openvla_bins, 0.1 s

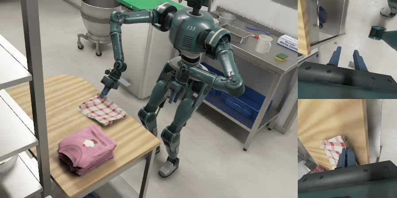R -275 -15 1792, -52 85 12, 52 19 83, 3. L 140 11 1770, -33 86 40, 66 -9 75, 36. Base. Camera 1892, 14 -80 -58

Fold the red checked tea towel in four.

128 128 128 128 128 128 0 125 132 129 124 124 132 84 128 128 128
